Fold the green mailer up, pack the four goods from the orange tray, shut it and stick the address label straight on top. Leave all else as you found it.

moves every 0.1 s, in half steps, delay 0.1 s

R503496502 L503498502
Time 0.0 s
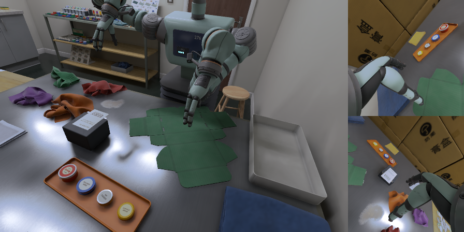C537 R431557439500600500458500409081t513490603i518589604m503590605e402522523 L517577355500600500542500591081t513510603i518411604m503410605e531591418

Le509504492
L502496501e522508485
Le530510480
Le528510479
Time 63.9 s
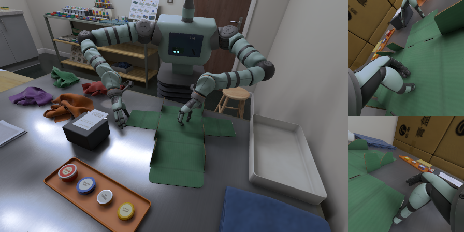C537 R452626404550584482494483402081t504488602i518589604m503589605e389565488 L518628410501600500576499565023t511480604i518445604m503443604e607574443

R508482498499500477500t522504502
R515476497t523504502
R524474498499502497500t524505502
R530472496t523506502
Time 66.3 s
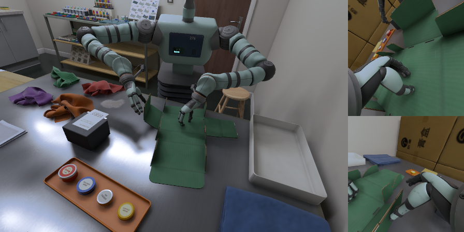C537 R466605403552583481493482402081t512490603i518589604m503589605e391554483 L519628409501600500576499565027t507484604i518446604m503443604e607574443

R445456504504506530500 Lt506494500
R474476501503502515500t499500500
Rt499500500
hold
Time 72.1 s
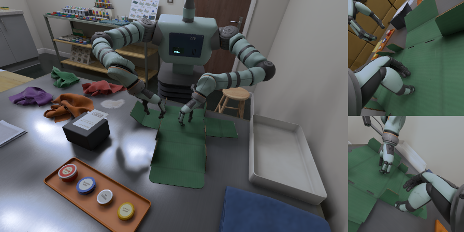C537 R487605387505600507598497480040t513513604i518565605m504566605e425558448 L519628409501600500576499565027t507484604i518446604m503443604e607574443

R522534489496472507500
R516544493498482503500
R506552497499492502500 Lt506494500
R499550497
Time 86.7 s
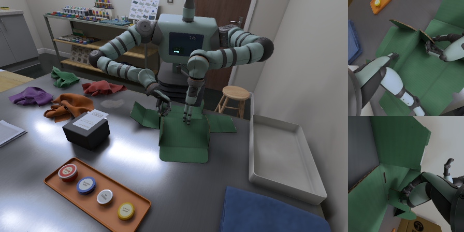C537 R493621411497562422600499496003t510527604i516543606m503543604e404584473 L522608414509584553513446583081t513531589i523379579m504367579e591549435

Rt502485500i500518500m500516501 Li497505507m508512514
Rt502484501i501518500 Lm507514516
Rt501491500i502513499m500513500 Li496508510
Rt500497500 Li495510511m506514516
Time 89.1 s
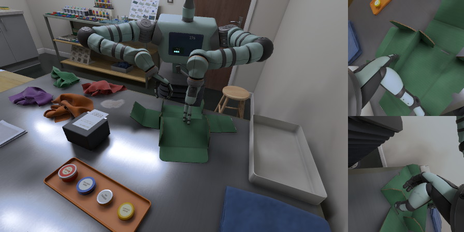C537 R490617442502595469600500506040t512513605i518566605m503565605e398560471 L521608413509584553514446583081t513531589i521378580m501367581e591549435

Li502505505m509508509
R503502499 Li503505506m511509510
Li503504504m511510511
Li502506506m510514516
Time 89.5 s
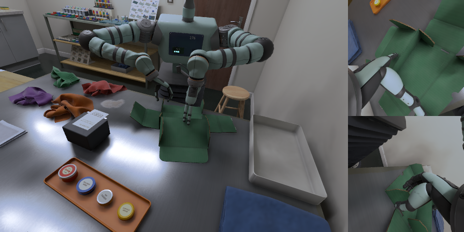C537 R491619442502595469600500506040t512513605i518566605m503565605e398561471 L522608414509584553513446583081t513531589i524376577m504365578e591549435

Lm509514516
Rt500504500i500497500m500497500 Li498510511m507514516
Rt500506500i500495500m500495500 Li496511512m505514516
Ri500495500 Li494510511m503514516
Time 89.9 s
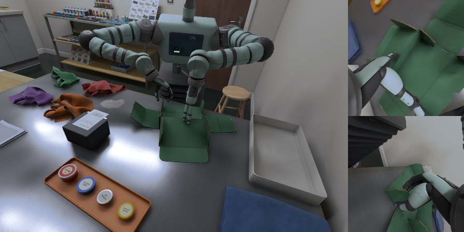C537 R491619442502595469600500506035t513516605i518563605m503563605e398561471 L522608414509584553513446583081t513531589i524378579m505366579e591549435

Rt500505500i500495500m500495500 Li493510511m502514516
Rt500504500i500495500m500495500 Li493510511m502514516
Rt500504500i500495500m500495500
Rt500504500i500495500m500495500 Li496513513
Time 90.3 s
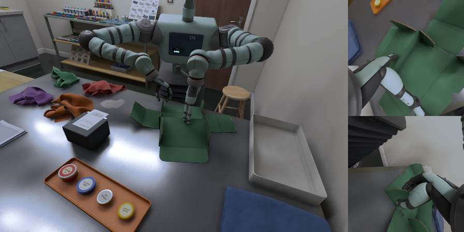C537 R490619442502595469600500506024t513521605i518557605m503557605e398561471 L521608414509584553513446583081t513531589i521378580m502367580e591549435

Rt500504500i500495500m500495500 Li498511511m506514515
Rt500504500i500495500m500495500 Li500509510m508514515
Rt500504500i500495500m500495500 Li502508508m509514515
Rt500505500i500495500m500495500 Li503506506m510515515
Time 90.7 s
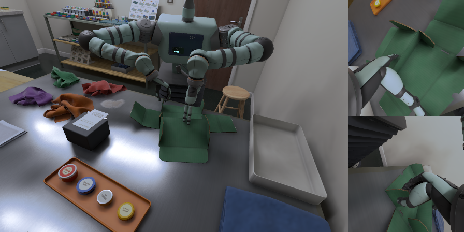C537 R491619442502595469600500506014t513525605i518551605m503551605e398561471 L521608413509584553514446583081t513531589i522378580m503367581e591549435

Rt500505500i500495500m500495500 Li504501501m510515515
Rt500505500i500494500m500495500 Li504496494
Rt500505500i500494500m500495500 Li502495493
Rt500505500i500495500m500495500 Li500495493m506515515
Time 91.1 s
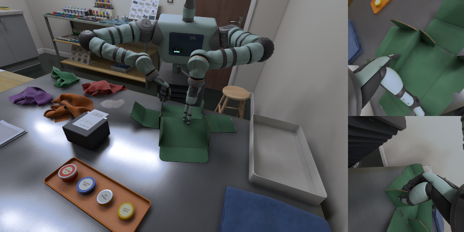C537 R491619442502595469600500506002t513531605i518545606m503546605e398561471 L522608414509584553513446583081t513531589i525376577m506366579e591549436

Rt500505500 Li498496493m505514516
Rt500506498i500495498m500499499 Li496498497m503514516
Rt501513495i499491496m501497498 Li497502503m502514516
Rt502519491i499487494m501494496 Li499504506m501513516
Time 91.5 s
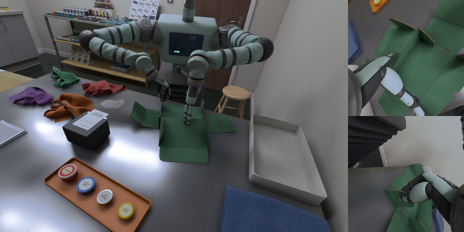C537 R491619442502595469600500506000t513532605i518544606m503544605e398561471 L522608414509584554513446583081t513531589i522373573m504364576e591549435

Li500506509m501513516
Rt502519492i497486494m500493497 Li501510512m502513516
Li502512514
Rm500495498 Li503513514m504513516
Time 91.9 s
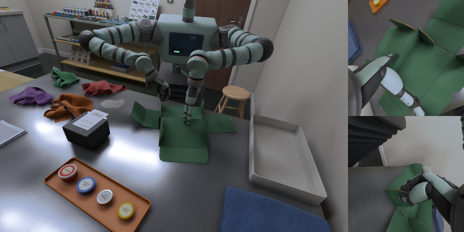C537 R491619441502595468600500506000t514532605i523542605m503542605e398561471 L521608414509584553513446583081t513531589i522375576m503365577e590549435

Li503513514m504514516
R501498498504500500500 Li504514514m505514516
R501490489511500501500 Lm504514516
R502482480515500502500 Li502514513m504514515
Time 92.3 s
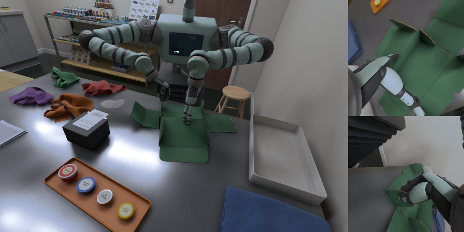C537 R491618441501596472600500506000t514532605i522542605m503542605e399560470 L522608413509584553513446583081t513531589i524378579m504367580e591549435

R502480471518500501500 Li501514513m503514515
R503482467521500500500i494487493 Li500514513
R502484464521500500500 Lm502515515
R502488460520500502500 Li499513513m501515515
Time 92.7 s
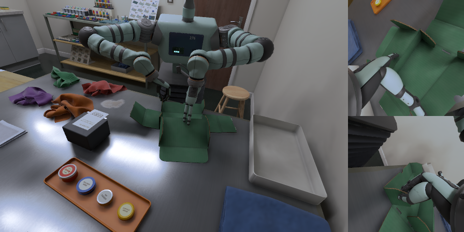C537 R491615435501599487600500506000t515532605i519542605m503543606e403556465 L521608413509584553513446583081t513531589i523379580m504368581e591549435

R500494459520500502500 Li498513513m501514515
R500500459521500500500i498488495m501494496 Lm501513514
R500506459520500502500 Li499512512m501512513
R502510460520500502500 Li500511511m502512514
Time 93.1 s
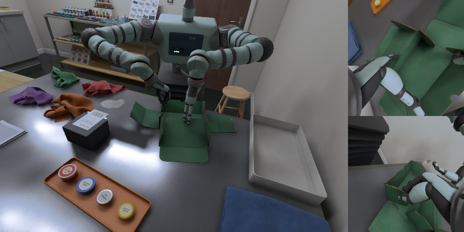C537 R491615427500600504600500506000t515532605i519542605m503543606e408557460 L521608413509584553513446583081t513531589i522378580m503367580e591549435

R503516463518500501500 Li501509509m503512513
R501520466518500501500 Li502508509m504512514
R500524468520502502500 Li503508508m505514515
R498526471517502503500 Li504508509m505514515
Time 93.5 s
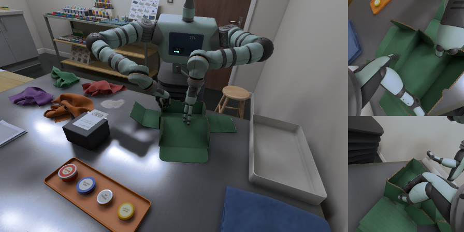C537 R491618420500598519600499506000t515532605i520542605m504544606e415561454 L521608414509584553513446583081t513531589i522377579m503366579e591549435

R498524483508500502500 Li504507507m506514515
R498518495502500501500 Li503508508m505514515
Li502507507
Li500510510m503514515
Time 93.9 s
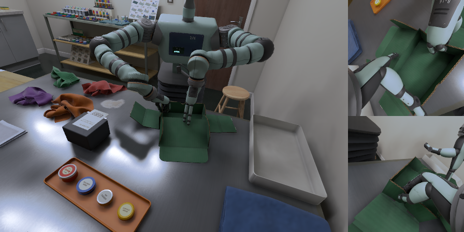C537 R491620418499597524600499506000t515532605i519542605m504544606e418563453 L522608414509584553513446583081t513531589i524377579m505366579e591549435

Li499512512m502514515
Rt499520491i497487494m500492495 Li498513513m501514516
L501524514519502499500i497512512m500514515
L500530516507500499500i497511512m499514515
Ri500488495 L499538518496498500500i498511511
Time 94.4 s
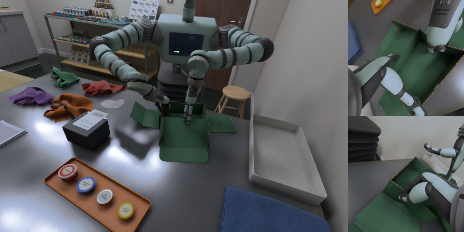C537 R491620419499597523600499506000t513533604i516542605m502544605e418563453 L521609414508586551513448585081t513531589i522378579m503367580e591549436

L499540518488496500500i499511512m501514515
L500542516487494502500i501513513m503514514
Rt500519492m502491495 L500542512487494502500i503513513m505513514
L500542509486494501500i505510510m506513513
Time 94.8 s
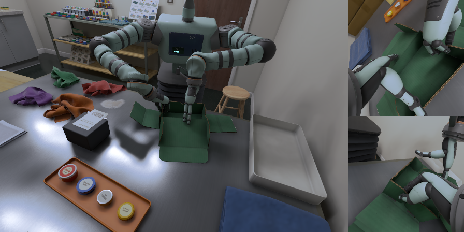C537 R491620419499597523600499506000t513533604i517542606m502544605e418563453 L520614414503596527510472596081t513531589i522379581m503369583e594550436

L496542507486494501500i505508507m505511512
L496540507490494501500i505505505m504511512
L497532505500498500500i503505504m502511511
Li501507507m500513514
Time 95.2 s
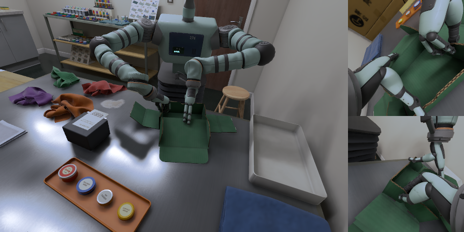C537 R491620419499597523600500506000t513533604i517542606m503544605e418563453 L520618414500600509506491599081t513532589i525377579m506368582e594553436

Li499509509m498515515
Li498511512m497515515
R501500498500500500500 Li497511511m496514514
Li498510511m496515515
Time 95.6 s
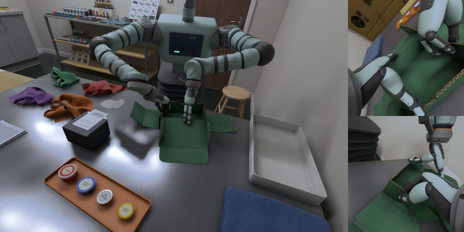C537 R491620419499597523600499506000t513533604i517542606m503544605e418563453 L520618414500600509507491599081t513532589i522378579m503369582e594553436

hold
Li501510510
R500498500500500500500
hold
R503500499
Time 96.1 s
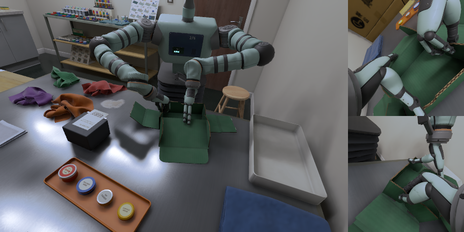C537 R491620419499597524600499506000t513533604i517543606m503544605e417563453 L519618414500600509507491599081t513532589i521378579m502369583e594553436

hold
R501500498
hold
R502498501
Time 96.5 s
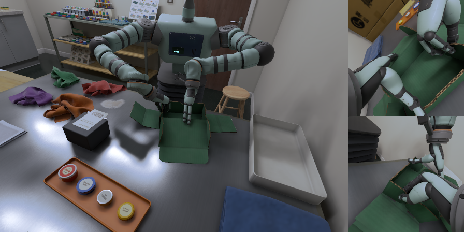C537 R491620419499597524600499506000t513533604i517542606m503544605e418563453 L519618414500600509507491599081t513532589i521378579m502369583e594553436

hold
R501500498
Rt499519492
hold
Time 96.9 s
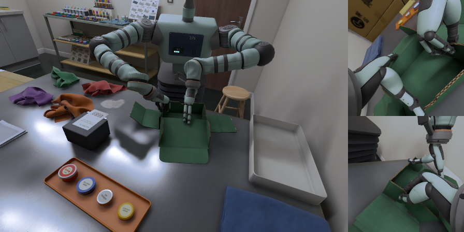C537 R491620419499597524600499506000t513533604i517542606m503544605e418563453 L519618414500600509507491599081t513532589i521378579m502369583e594553436

hold
Rt499510497i500494498m501495498
Rt501500500i500499500m500499500
Rt500499500i500501500m500501500
Rt500499500i500502500m500502500
Rt500499500i500505501m500503500
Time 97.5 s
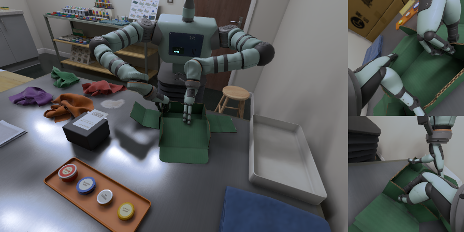C537 R491620419499597524600499506001t513530605i517542606m503545606e418563453 L519618414500600509507491599081t513532589i521378579m502369583e594553436

Rt500498499i500505500m500503499
Rt500492499i500514499m500509499
Rt500486499i500520499m500513500
Rt500483500i500520499m500517501
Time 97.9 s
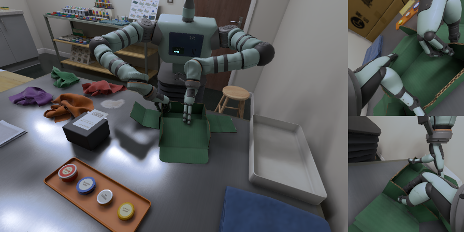C537 R491620419499597524600499506017t513523604i517552606m503553605e418563453 L519618414500600509507491599081t513532589i521378579m502369583e594553436

Rt500484500i500518499m500516500
Rt500491500i500510500m500511500
hold
hold
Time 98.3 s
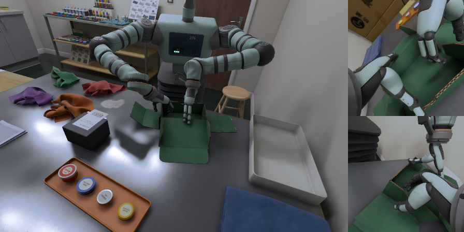C537 R491620419499597524600499506046t513510604i517569605m503568605e417563453 L519618414500600509507491599081t513532589i521378579m502369583e594553436

hold
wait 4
R500490500
R500476500499500502500
R496464500499502502500
